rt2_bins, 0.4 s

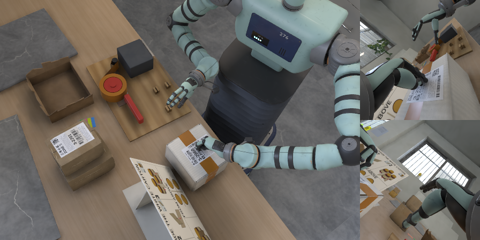R 419 -154 166, 83 -7 -56, 56 -5 83, 81, tips 12 -10 103, 17 88 105, 3 89 105. L 473 8 115, 9 -42 -90, -20 88 -43, 0, tips 12 -44 101, 19 -37 104, 3 -41 105. Base. Camera 998 182 1282, -42 -23 -88, -60 80 8

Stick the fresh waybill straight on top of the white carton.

0 128 128 128 128 128 128 0 128 128 128 128 128 128 128 128 128 126 110 128 128 128 128 255 128 128 128 128 128 128 128 128 128 128 128 128
